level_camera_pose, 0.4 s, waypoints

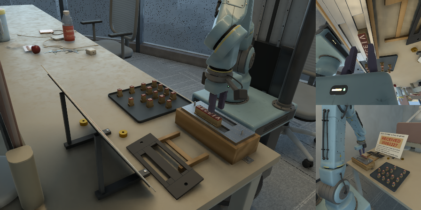R 169 346 615, 1 100 1, -81 1 -58, 27. Camera 1211, 2 49 87, 100 -5 0
R542587404501600501419501442027

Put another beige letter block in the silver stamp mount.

R522584433500600501419501442027
